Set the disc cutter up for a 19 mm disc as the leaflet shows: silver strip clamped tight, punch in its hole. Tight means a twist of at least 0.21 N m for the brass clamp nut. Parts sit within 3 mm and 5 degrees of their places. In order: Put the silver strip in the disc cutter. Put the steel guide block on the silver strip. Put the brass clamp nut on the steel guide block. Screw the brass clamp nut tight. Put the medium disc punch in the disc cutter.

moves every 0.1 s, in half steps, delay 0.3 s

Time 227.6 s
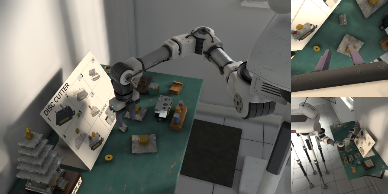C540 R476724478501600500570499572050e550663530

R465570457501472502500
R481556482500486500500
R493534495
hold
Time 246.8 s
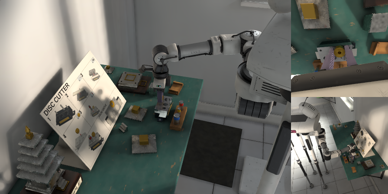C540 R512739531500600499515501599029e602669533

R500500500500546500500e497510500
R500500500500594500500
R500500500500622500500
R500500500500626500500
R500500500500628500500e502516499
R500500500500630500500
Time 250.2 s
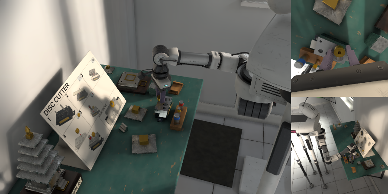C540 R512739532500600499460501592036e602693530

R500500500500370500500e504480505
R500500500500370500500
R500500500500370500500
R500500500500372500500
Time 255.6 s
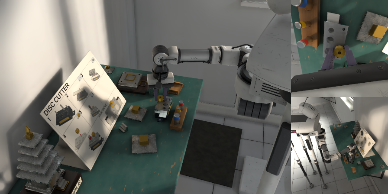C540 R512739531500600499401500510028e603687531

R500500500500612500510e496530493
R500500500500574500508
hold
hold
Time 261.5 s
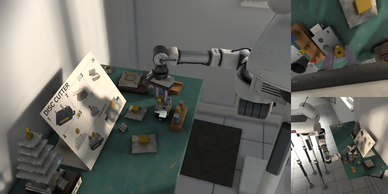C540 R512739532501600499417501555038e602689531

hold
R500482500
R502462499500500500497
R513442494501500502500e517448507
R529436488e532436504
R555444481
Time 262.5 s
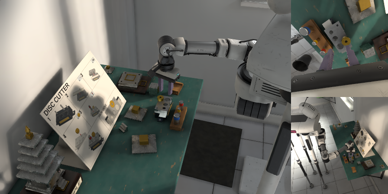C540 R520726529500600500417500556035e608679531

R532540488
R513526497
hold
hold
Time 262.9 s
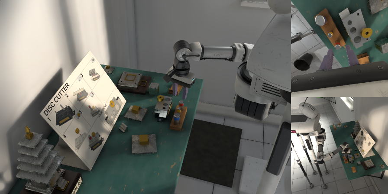C540 R533730524499600500416499555035e623681525

R500500500
hold
R501512502500500500496
R503532503
R503544503
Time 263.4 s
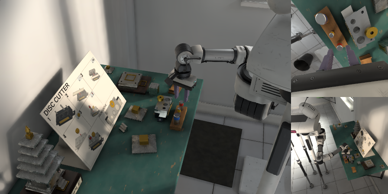C540 R534733524500600500416500555035e625682523

R503544503
R501530502
R500514500
hold
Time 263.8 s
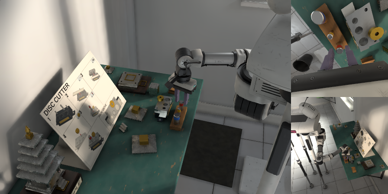C540 R535739524500600500416500555031e626685523

hold
R500500500500500500476
hold
hold
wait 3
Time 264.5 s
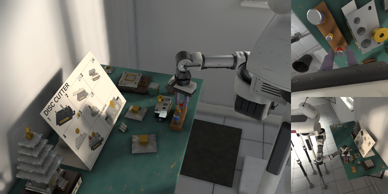C540 R535742524499600500416500555031e626686522

hold
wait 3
R500484500
R500470500
R500458500
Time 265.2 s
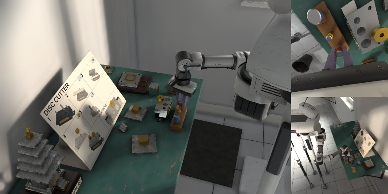C540 R535742524499600500416500555018e626686522

R499454498e497484505
R494438500500496500500e488474511
R487420501500492500500e483440517
R473410500500482500500e469414525
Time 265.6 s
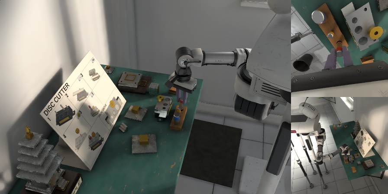C540 R535734524499600500417500555018e626683523

R457414500500472500500
R445446501500464500500
R439484500500460500500
R445530501500462500500
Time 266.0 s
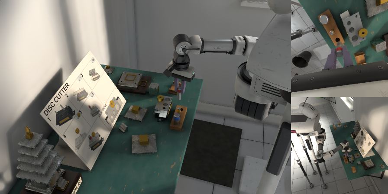C540 R530718524500600500411500545018e620670527

R453560501500468500500
R472568501500480500500
R487558501
R498532501501498502500
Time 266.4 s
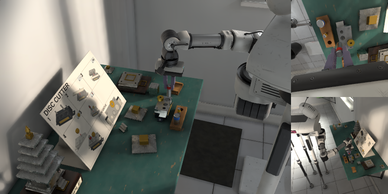C540 R519721524500600500402500521018e609671531

hold
hold
hold
R500500500
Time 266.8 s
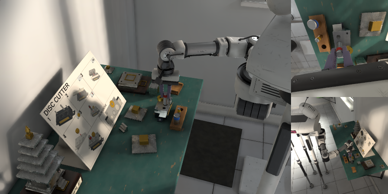C540 R517729524500600500401500517018e608674532

R501502502
R500504503
R500506503
R500508500
R500510500
R500510500
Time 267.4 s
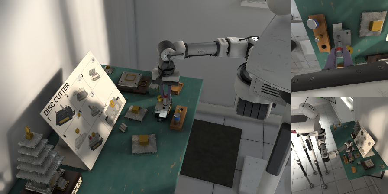C540 R517730524500600500401500517018e608675532

R500510500
R500510500
R500510500
R500510500
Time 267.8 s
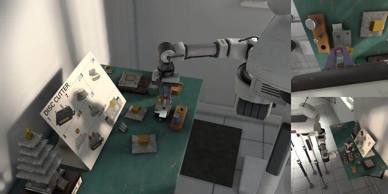C540 R517731524500600500401500517018e608676531

R500510500
R500510500
R500510500
R500510500
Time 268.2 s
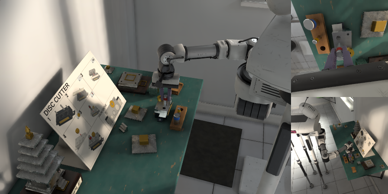C540 R517734524500600500401500517018e608677531

hold
R500506500
hold
hold
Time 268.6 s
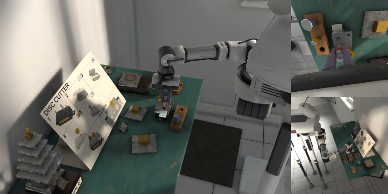C540 R517735524500600500401500517018e608677531

R500500500
hold
hold
hold
R500500500500500500512
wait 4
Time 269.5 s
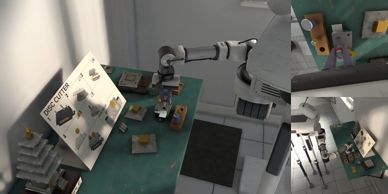C540 R517735524500600500401500517018e608677531

hold
R500492500
R500470500
R506444498500500500530
R525422492
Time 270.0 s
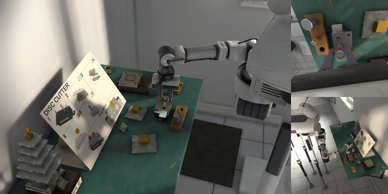C540 R517735524500600500401500517030e608677531

R551420485
R584434474
R598456470e594486458
R590476472e582496457
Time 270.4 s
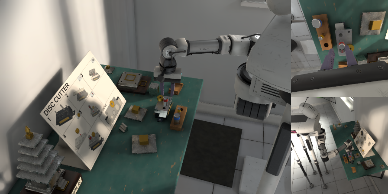C540 R522722523500600500401500517033e613670530

R562488480499500498500e559500467
R530498489e528500483
Re507504496
R500502500
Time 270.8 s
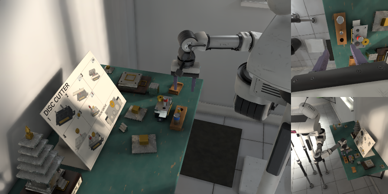C540 R539715518499600500401499517060e629668522

hold
hold
hold
hold
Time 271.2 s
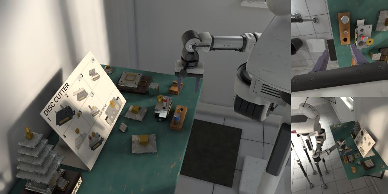C540 R540715518500600500401500517060e630669522

hold
hold
hold
hold
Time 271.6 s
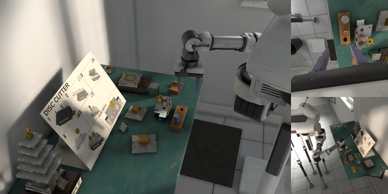C540 R540715518500600500401500517060e630669522

hold
hold
hold
hold
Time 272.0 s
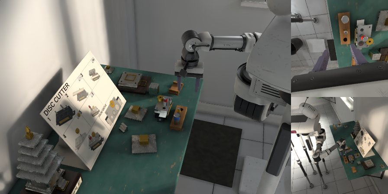C540 R540715518500600500401500517060e630669522

done
